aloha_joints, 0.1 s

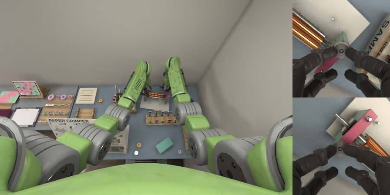R joints -5 20 24 49 142 114 22, 585 -153 126, 0 -1 -100, -59 81 0, 8, tips 18 -13 146, 18 11 146, -18 13 147, -18 -13 147. L joints -21 25 11 59 140 118 102, 553 15 128, 0 0 -100, -51 86 0, 10, tips 18 13 146, 18 -13 147, -18 -13 147, -18 13 146. Torso joints 848. Base. Head 0 62. Camera 96 0 895, 47 0 -88, 0 -100 0
[-0.368, 0.435, 0.199, 1.031, 2.451, 2.051, 1.782, 0.08, 0.018, 0.013, 0.146, 0.018, -0.013, 0.147, -0.018, -0.013, 0.147, -0.018, 0.013, 0.146, -0.091, 0.348, 0.418, 0.854, 2.483, 1.984, 0.382, 0.07, 0.018, -0.013, 0.146, 0.018, 0.011, 0.146, -0.018, 0.013, 0.147, -0.018, -0.013, 0.147, 0.848, 0.000, 0.000, 0.000, 0.000, 1.081]

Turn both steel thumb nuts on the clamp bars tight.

[-0.360, 0.414, 0.185, 1.086, 2.434, 2.084, 2.253, 0.08, 0.018, 0.012, 0.146, 0.018, -0.014, 0.147, -0.018, -0.013, 0.147, -0.018, 0.013, 0.146, -0.073, 0.380, 0.352, 0.878, 2.498, 1.967, 0.880, 0.12, 0.018, -0.014, 0.146, 0.018, 0.018, 0.149, -0.018, 0.013, 0.147, -0.018, -0.013, 0.147, 0.847, 0.000, 0.000, 0.000, 0.000, 1.081]
